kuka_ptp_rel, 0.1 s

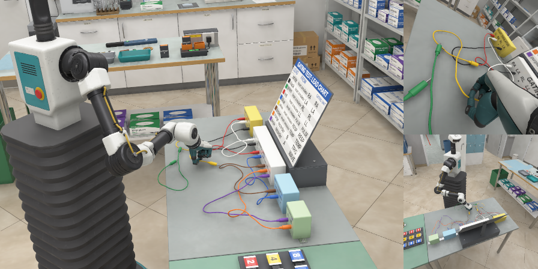R joints -20 33 112 29 -52 6, 356 -345 8, 0 3 -100, 99 13 0, 0, tips 17 40 106, 20 49 107, 7 45 63, -11 43 56, -22 42 51. Torso joints 451. Base. Camera -957 -1407 969, 70 56 -44, 60 -80 -6

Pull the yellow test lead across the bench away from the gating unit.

PTP_REL {A1 -2.40, A2 2.92, A3 0.28, A4 3.81, A5 2.66, A6 -3.50}
